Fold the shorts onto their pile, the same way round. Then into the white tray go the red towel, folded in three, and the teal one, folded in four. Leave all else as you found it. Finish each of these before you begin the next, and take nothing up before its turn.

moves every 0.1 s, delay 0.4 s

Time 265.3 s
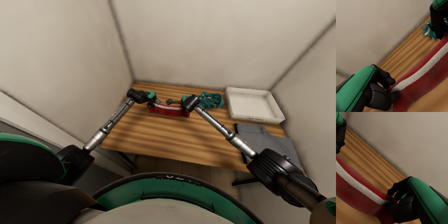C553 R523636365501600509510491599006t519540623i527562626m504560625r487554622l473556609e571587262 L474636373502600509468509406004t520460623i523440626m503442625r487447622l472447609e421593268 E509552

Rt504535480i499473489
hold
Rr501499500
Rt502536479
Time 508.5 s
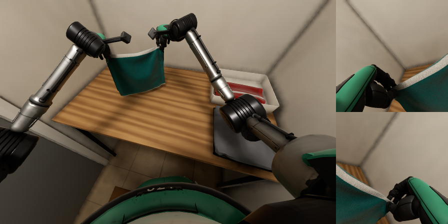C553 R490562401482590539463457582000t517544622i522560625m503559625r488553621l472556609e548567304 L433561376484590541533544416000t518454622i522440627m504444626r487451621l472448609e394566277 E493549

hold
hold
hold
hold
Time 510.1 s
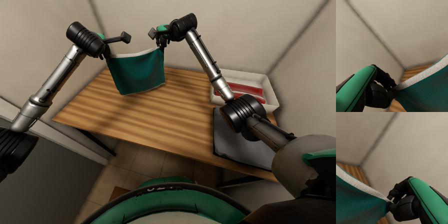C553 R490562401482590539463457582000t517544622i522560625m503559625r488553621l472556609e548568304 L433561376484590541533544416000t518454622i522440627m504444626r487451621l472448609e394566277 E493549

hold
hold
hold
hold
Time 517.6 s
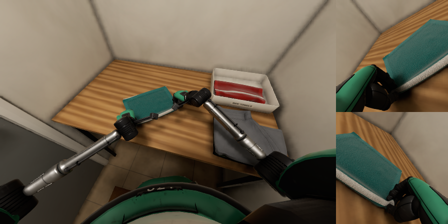C553 R511622356494599512454487588007t514538624i522561626m504558625r488559621l472560609e576592268 L454622326495599512542513410005t516462624i521441626m504442625r488443621l472441609e394586249 E493549

R500496500t499500500i499504499 L500496499498501500500t501502500i500498500m500498500r500498500l500497500
R499493500499501500500t500498500i499506499m501512501r500507500l500507500 L500493499t500507500i500493500m500494500r500494500l500493500
R499491499499501500500t500499500 L499491499499501499500t500502500i500498500m500498500r500498500l500498500
R497489499499502499500t500497500i499504499m501510500r500505500l500505500 L498489501499502499500t500507500i500493500m500493500r500493500l501493500
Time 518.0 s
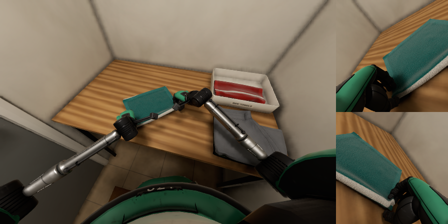C553 R512622355494599511454487588027t516524625i520567625m504565624r488565621l472567609e576591267 L455622325496599511542512410020t514471625i521436625m504436625r487436621l472434609e394586248 E493549

R495486499499502499500t500497500m501509500r500504500l500504500e512495498 L495486503499503500500t500502500i500498500m500498500r500498500l501498500
R491483499499503500500t500496500i500501499m501508500r500504500l500504500 L492482505499505500500t500506500i500494500m500494500r500494500l500494500
R487479498499504500500t500496500i499500500m501508501r500504500l500504500 L489479507499506500500t500502500i500498500m500498500r500498500l500498500
R483478498499506500500i500498500 L486478509499507499500t500505500i500495500m500495500r500495500l500495500
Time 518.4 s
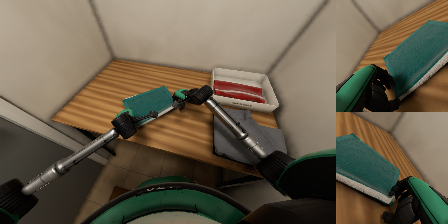C553 R512618354494599510455489589039t515521625i520577625m504575625r488572621l472574609e577591268 L455618324496599509541510409031t515476624i521430625m504430625r487430621l472427609e394586249 E493549

R481478498499506499500t500497500r500503500l500503500 L484479510499508499500t500502500i500498500m500498500r500498500l500499500e493489510
R480482497499506499500m500503500 L483482510499509500500t500504500i500496500m500496500r500496500l500497500
R480486496499506500500t500498500r500502500l500502500 L482486510499509500500i500498500m500498500r500498500
R479490496499507500500t500498500m500501500 L482491510499509499500t500503500i500497500m500497500r500497500l500497500
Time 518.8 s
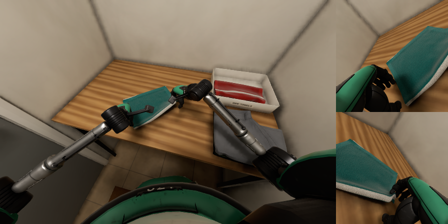C553 R509610353495599509459490591050t515517625i521582625m504581625r488577621l472579609e574590271 L453609326497600509535509407041t515481624i521425625m504425625r487424621l472422610e391583250 E493549

R478492495499507500500t500498500r500502500l500501500 L481494510499509499500t500502500
R476494494499507500500i499499501m500500501 L480496510499509499500t500502500r500498500l500498500
R474495494499507500500t500498500i499500501l500501500 L478496510500510499500t500502500i500498500m500498500r500498500l500498500
R472496493499507501500i499501501m500499500r500501500 L477496510500510499500
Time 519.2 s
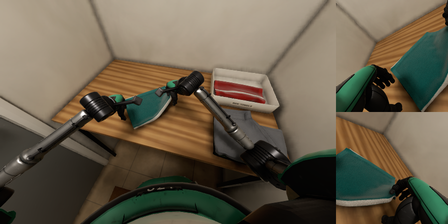C553 R501601351497600509468491594054t515515625i521581625m504585625r488580621l472582609e566591277 L447601330498600508522508403049t515485624i521421625m504421625r487421621l472419610e384576250 E493549

R471496492499508501500r500501500l500502500 L476496511499510499500t500502500
R469496492499508501500i500502500e493497507 L475497511499511499500
R467496491498508501500t500499500r500501500e498491514 L473497511499512499500i500499500m500499500r500499500l500499500
R466497490498508501500i500503500m500498500e497489515 L472498512499512498500
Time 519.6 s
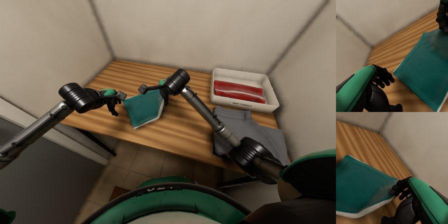C553 R492597348498600508478492597055t515513625i521581626m504585626r488582621l472583609e556591280 L439597334500600507509507401053t515487624i521419625m504419625r487418621l472416610e378570247 E493549

R464498489499509502500t500499500r500501500e490492510 L471498513499512498500m500499500r500499500
R463499489499510502500i500503499m500497499 L470499512499513498500
R462499489499509502500i501503499m501497499 L470499512499513498500t500501500
R463500489499508502500e480498498 L471500512499512498500
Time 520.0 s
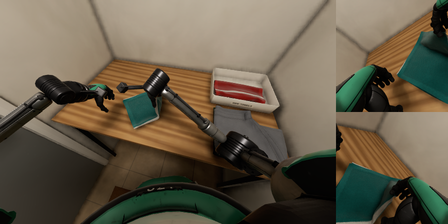C553 R479595344497600507490493599057t515512625i520581626m504586626r488583621l472585609e547589285 L429595338503600506492506400056t515489624i521418625m504418625r487417621l472415610e373562243 E493549

R467500490500508502500e488493504 L474501511498511499500
R474501493500506501500e497491508 L480501509499508499500
R482502496499504501500e503493508 L486501507500506499500
R490502499m500499500e508499505 L492502504
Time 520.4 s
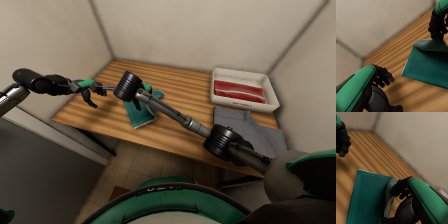C553 R464593338495600506504494600058t515511625i521583625m504584625r488583621l472585609e534585288 L417593343506600504475505403057t515489624i521417625m504417625r487417621l472414610e370558242 E493549

R495501501i499500500
R497501501500500500500i499499501m500500501
hold
R498502502m500501500
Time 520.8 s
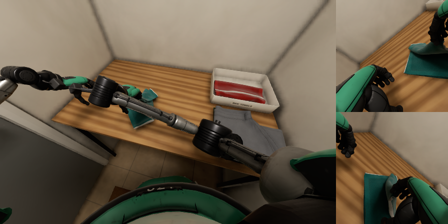C553 R453593334494600506514495599058t515511625i522585625m504583625r488583621l472585609e526579291 L409593346509600502463505407058t514490624i521417625m504417625r487416621l472414610e371558244 E493549

Ri500499500
hold
Rt500501500i500500499m500499500r500499500
R499504500m499500500r500498500l501498500
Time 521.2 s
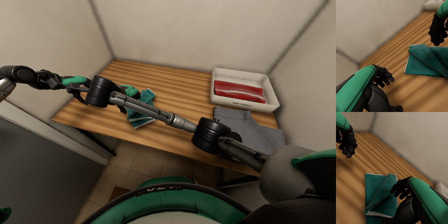C553 R453593334493600506514495599058t515511625i521584626m504583626r488583621l472585609e525579292 L408593347509600502462505408058t514490624i521417625m504417625r487416621l472414610e371558244 E493549

R500506499500500499500t501508499i500497500m500498500r500495500l500495500e518504502
R501510498500500498500t500503500m500497500r500497500l500498500e521501506
R502513496499499497500t500504500i500494500m500494500r500495500l500496500e523500507
R503516495499499497500t500504500i500495500r500495500l500496500e522504504
R503518494499500497500t500505500i500494500m500494500r500494500l500496500e521508499
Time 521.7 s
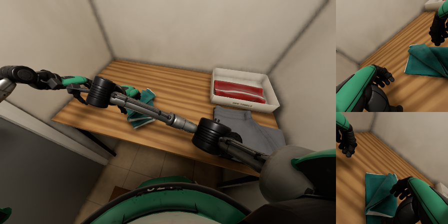C553 R453594334494600506514495599057t515512625i521584625m504583625r488582621l473584609e526579292 L408593347509600502462505408058t514490624i521417625m504417625r487416621l472414610e371558244 E493549

R503520494499500498500t500509500i500491500m500495500r500495500l500492500
R502520495499500498500t500504500i500494500m500494500r500495500l500495500
R501521496499500498500t500504500i500495500m500495500r500495500l500496500
R500521497498500499500t500504500i501495500m500495500r500496500l500496500
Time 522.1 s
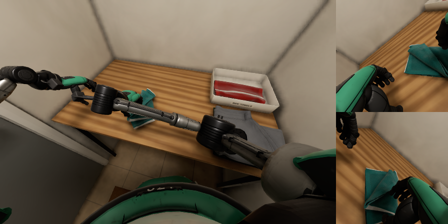C553 R455599331497600506513494599044t515518624i521577625m504577625r488576621l472578609e529578294 L408593347509600502462505408058t514490624i521417625m504417625r487417621l472414610e371558244 E493549

R500523498m500495500r500496500l500495500
R499524498498499500500t500504500i500495500m500495500r500496500l500495500
R498525499t500505500i500495500m500495500r500496500l500495500
R498524500498500500500t500505500m500495500r500496500l500495500
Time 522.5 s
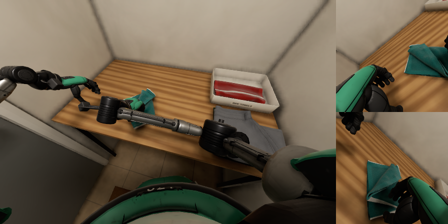C553 R457607329500600504513496599030t515524624i521569625m504570625r488569621l472572610e531581292 L408593347509600502462505408058t514490624i521417625m504417625r487416621l472414610e371558245 E493549

R498521500t500502500i500499500m500499500r500497500
R498517501499500500500t500509498i500495499m500497499r500498500
R498513502t500501500i500499500m500499500
R498510503t500507498i500496499m500498499e516503501
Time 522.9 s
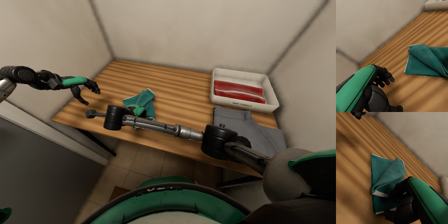C553 R457616327500600502512498599018t515530625i521562625m504563625r488564621l472566610e533584289 L408593347509600502462505408058t514490624i521417625m504417625r487416621l472414610e371558244 E493549

R498507503t500498501i500502501m500500501
R498505503
R498503503
Rt499497501
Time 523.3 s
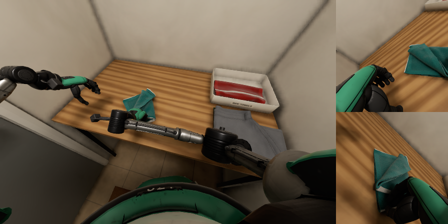C553 R457622327500600501512499599010t515535624i521559625m504561625r488562621l472563610e533585287 L408593347509600502462505408058t514490624i521417625m504417625r487416621l472414610e371558244 E493549

hold
hold
Rt500498500
hold
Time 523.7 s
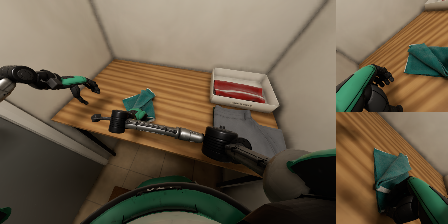C553 R457623328500600501512499599013t515533625i521561626m504561626r488562621l472563610e534585288 L408593347509600502462505408058t514490624i521417625m504417625r487416621l472414610e371558245 E493549

hold
R498504502
hold
Rt501501499
R498504501
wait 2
Rt501499501
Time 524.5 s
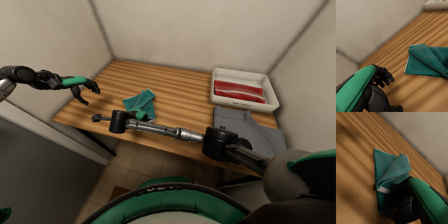C553 R457623328500600501512499599014t514532625i521561626m504561626r488562621l472563610e534585288 L408593347509600502462505408058t514490624i521417625m504417625r487416621l472414610e371558245 E493549

R498504502
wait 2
Rt499497501
R499504501499499500500
R502504501499498500500
R506504501500496500500t498496501
R509504501500493500500
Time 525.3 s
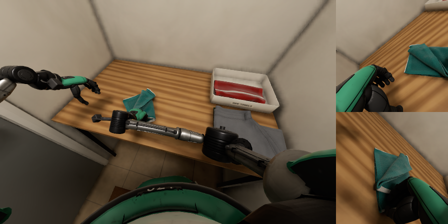C553 R457624328500600501512499599011t516535624i521561626m504561626r488562621l472563610e534585288 L408593347509600502462505408058t514490624i521417625m504417625r487416621l472414610e371558244 E493549

R512503501500491500500t500499501
R515503501500491500500m500500499
R515504501499490500500
R515504502499490499500
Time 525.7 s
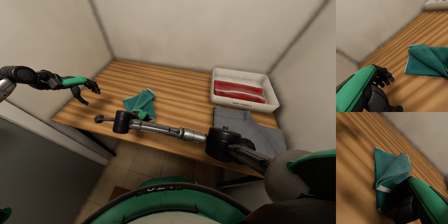C553 R460624327500600500508500600014t515532625i521561626m504561626r488562621l472563610e536586288 L408593347509600502462505408058t514490624i521417625m504417625r487416621l472414610e371558244 E493549

R515504503500490499500t500500499i500500499
R516503503500490500500
R516503503499490500500t500500499
R516504503499490500500
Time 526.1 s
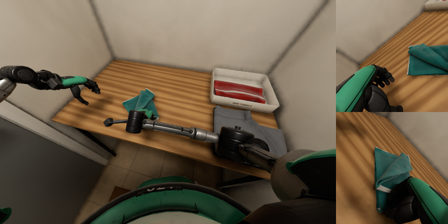C553 R466624327500600500493500600014t515532625i521561626m504561625r488562621l472563610e546586288 L408593347509600502462505408058t514490624i521417625m504417625r487416621l472414610e371558245 E493549

R515504504500490500500i499501500
R515504504500491500500t500504499i500499500r500495500l500496500
R515503505500491500500t501509498i500497499m500499500
R516503506500491500500t501513496i500494498m500497499
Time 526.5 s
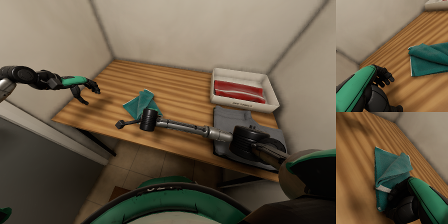C553 R474625328500600499478501598014t515532624i521561625m504561625r488562621l472563610e557585289 L408593347509600502462505408058t514490624i521417625m504417625r487417621l472414610e371558244 E493549

R516504506500491500500
R516503506499491500500t500505499l500499500
R515503506499491500500t500499501i500500501r500499500
R515503507500491500500t500496502i500501501m500501501l500499500
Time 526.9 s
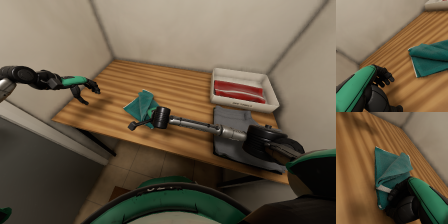C553 R481625329500600500464500593007t516538623i521560624m504560625r488557621l472560610e567583288 L408593347509600502462505408058t514490624i521417625m504417625r487416621l472414610e371558245 E493549

R515504507500491500500t500496502m500500501r500499500l500498500
R516504507500492500500t499496502r500498500
R516504507500492500500t499496501i500501501
R515504507499492499500l501499500
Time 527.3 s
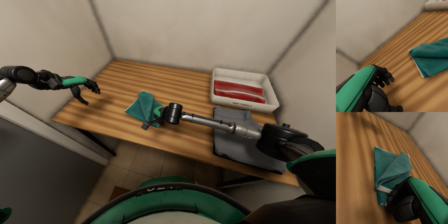C553 R488625331500600500452500587000t516544622i521557624m504558624r488556621l472558610e577579287 L408593347509600502462505408058t514490624i521417625m504417625r487416621l472414610e371558244 E493549

R515504508499492499500
R516504509500492500500t500498501l500499500
R515504508500493500500t500498501
R512504507499494500500
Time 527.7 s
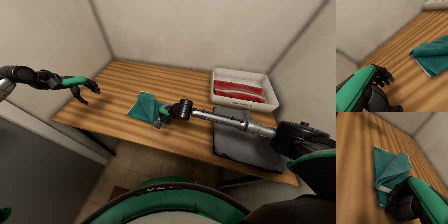C553 R495625333500600500441500580002t516540623i521557625m504558624r488554621l472557610e584574286 L408593347509600502462505408058t514490624i521417625m504417625r487416621l472414610e371558245 E493549

R509505506499495500500r500499500
R507505506500497499500
R504504504500498499500
hold
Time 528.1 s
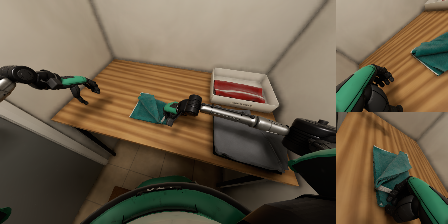C553 R501625335500600500432500573004t515538624i521557625m504558624r488554621l472556610e590570285 L408593347509600502462505408058t514490624i521417625m504417625r487416621l472414610e371558245 E493549

Ri500501500
hold
hold
R499503502 L499502502
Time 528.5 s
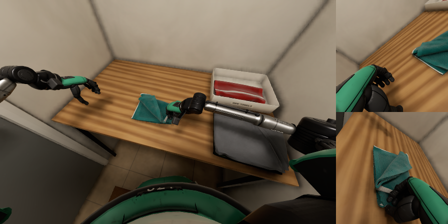C553 R504625337500600500428500569005t515538624i521557625m504558625r488553621l472556610e593567284 L408593347509600502462505408058t514490624i521417625m504417625r487416621l472414610e371558245 E493549

R499501502 L501503502499500500500
R499499501499501500500 L504504503
R499496501 L507505503500499500500t501499500
R500494501 L510506502
R500492501500501500500 L512507502500499500500i500501500r500501500l500501500
R499491501500502500500t500496500i500503500m500503500r500508500l500506500 L515507502m500501500
R499490502500503500500t500495500r500509500l500508500 L518508503500499500500
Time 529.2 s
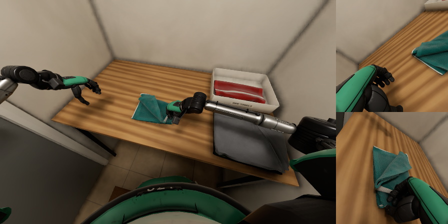C553 R504624336500600500428500570006t515537624i521558625m504558625r488553621l472556610e593567284 L409593347509600502462505408058t514490624i521417625m504417625r487416621l472414610e371558245 E493549

R501489502499505501500t500495500i500504500m500504500r500508500l500508500 L522510503499498500500t500495500i500502500r500501500
R502489501499508501500i500503501r500504500l500505500 L525512503t500499500i500501500r500501500l500501500
R502489501499510501500t500496501i500504501m500504501r500504500l500505500 L529513503500499500500t500495500i500503500m500502500r500501500
R502490501500512502500t500496500 L529513503500499500500t499500500i500501500m500501500r500501500
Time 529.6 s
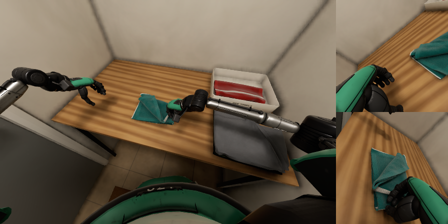C553 R505620336500600500430500571007t515536624i521559625m504559625r488555621l472557610e594566285 L415595347508600502464505407057t515489624i521418625m504417625r487417621l472415610e372560246 E493549

R501493501500512502500t500495500i500504500m500504500r500504500l500504500 L527513503500499500500t500501500m500501500r500501500l500501500
R501496501499512501500t500498500i500501500m500501500r500501500l500501500 L525512503500499500500t500501500m500501500r500501500
R500499502499512501500t500496500i500504500m500504500r500504500l500503500 L522511502500499500500
R499501502500512501500t500498500i500502500m500502500r500502500 L519511502500499500500r500501500
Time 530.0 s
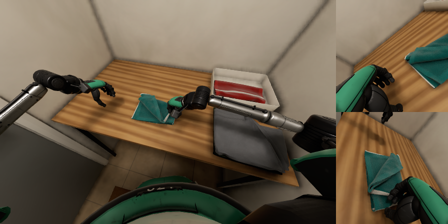C553 R506615336498600499438500578017t515531624i521563626m504563625r488564621l472566610e595565284 L426599347508600502466505406052t515486624i521420625m504418625r487418621l472416610e375564249 E493549

R498502503500511501500t500496500i500504500m500504500r500505500l500504500 L518511502m500501500
R498502503500511501500t500498500i500502500m500502500r500502500l500502500 L517510501500499500500r500501500l500501500
R498502503500512501500t500496500i500504500m500504500r500504500l500504500 L516510501t500499500i500501500m500501500
R498502503500512501500t500498500i500502500m500502500r500501500l500502500 L515510501r500501500
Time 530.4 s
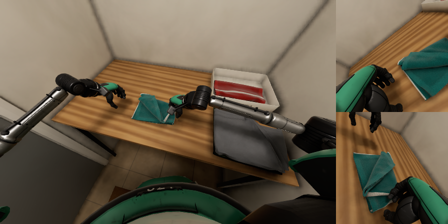C553 R507612336496600499453499588025t515527624i521567626m504567625r488567621l472569610e594566283 L438603348508600502468505405051t515486624i521420625m504419625r487419621l472417610e380569253 E493549

R498503503500512500500t500496500i500504500m500504500r500504500l500504500 L515510501499499500500t500495500i500503500m500502500
R498503503501512500500t500498500i500502500m500502500r500502500l500502500e508498493 L514509502t500499500i500501500m500501500
R497503504501513501500t500496500i500504500m500504500r500504500l500504500 L512509502
R497503504500513501500t500498500i500501500m500502500r500502500l500502500 L511509501r500501500l500501500
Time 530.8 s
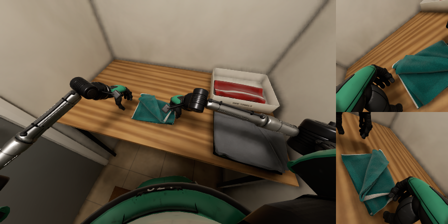C553 R506612337494600500469498595033t515523624i521571626m504571625r488571621l472573610e592569283 L446607348508600503469505405051t515486624i521420625m504420625r487420621l472418610e384573255 E493549

R497504503500512500500t500496500i500503500m500503500r500503500l500503500 L508508500
R497503504500510500500t500498500 L506507501
R496503503500507500500t500497500i500502500m500502500r500502500l500502499 L504506501499500500500
R497503503500505500500 L502505501
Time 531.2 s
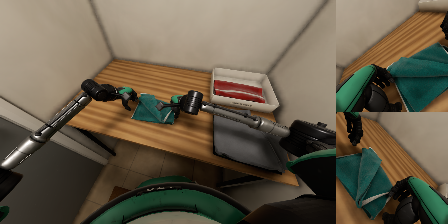C553 R506612337493600503487496599040t515520624i521575626m504575625r488575621l472577610e589572284 L452610348508600502470504405047t515484624i521422625m504422625r487420621l472418610e387576257 E493549

R498502502500503500500
hold
hold
hold
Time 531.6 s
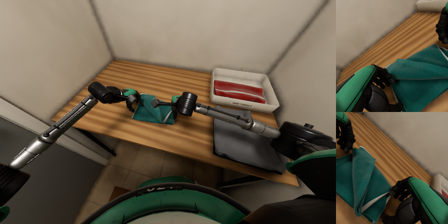C553 R505613338492600504502496600046t515516624i521577626m504578625r488578621l472580609e585575285 L456612348508600502470504405048t515485624i521422625m504422625r488421621l472419610e390577258 E493549

R498505502500501499500 L499505501500500500500
R498508503500502499500i500501500m500501500r500501500l501501500 L500507501t500501500i500499500r500499500l500499500
R499511503500503499500 L501510500
R499513503501503499500 L501513500501501500500m500499500
R499515503501504499500i500501500 L502515500
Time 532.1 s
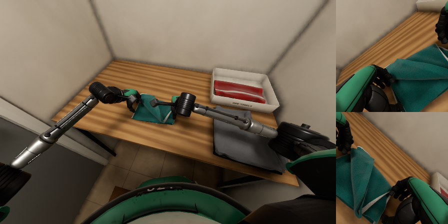C553 R505613338492600504504496600048t514515624i521578626m504578625r487578621l472581609e584575285 L456612348508600501470504405048t515485624i521422625m504422625r488421622l472419610e390578258 E493549

R499515504500504499500 L502515500501500501500
R499513504500503499500 L501513500
R498510503 L500512501
R497509502 L500511501500501500500
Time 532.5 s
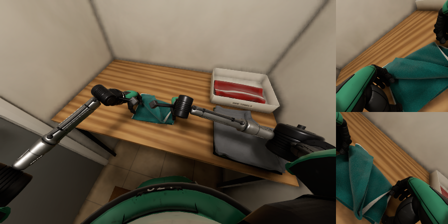C553 R505616339494600505508495600049t515515624i521578626m504579625r487579621l473582609e582577285 L457615348507600502470504405049t515485624i521421625m504421625r487421621l472418610e390579258 E493549

R496508502 L500510501
R495506502 L499508501
R494505502 L499506501
R494504503 L499505501
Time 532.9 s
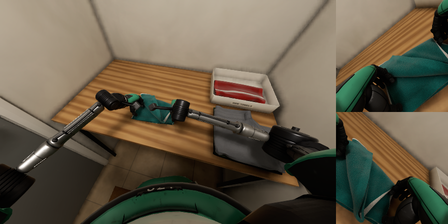C553 R505621340495600506512495599049t515515624i521579626m504579625r487579621l473582609e580579284 L458620347507600503470505405049t515485624i521421625m504421626r487420621l472418610e391580257 E493549

hold
R497502502
Rt501499500
hold
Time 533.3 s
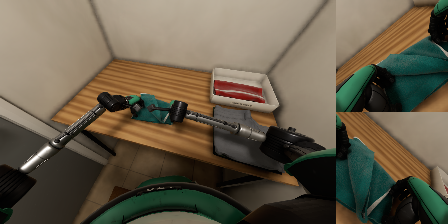C553 R504623340496600506512495599049t514515624i521579626m504579625r487579621l473582609e579580284 L458623347506600504470505405049t515485624i521421625m504421625r487420621l472418610e392581256 E493549

hold
L499503501
R499504502 L499505501
R499506502 L499506501
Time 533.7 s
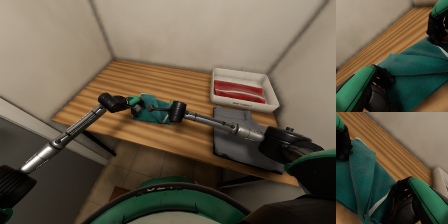C553 R503623341495600506512495599050t515514624i521579626m504579625r487579621l473582609e578580285 L458623347506600504470505405049t515485624i521421625m504421625r487420621l472418610e392581256 E493549

R499507501 L499507501
R498507501 L499507501
R498507502 L499507501
hold
hold
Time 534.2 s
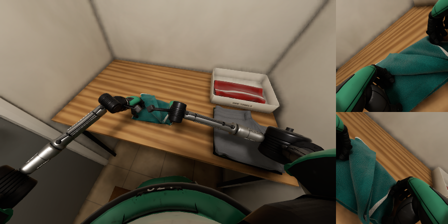C553 R503624341495600506512495599050t515514624i521579626m504579625r487579621l473582609e578580285 L458624347506600504470506405049t515485624i521421625m504421625r487420621l472418610e392581256 E493549

L499507501
hold
R499506501i500501500 Lt501501500
Rt501500501i500501500
Ri500500499
R498507502i500500499
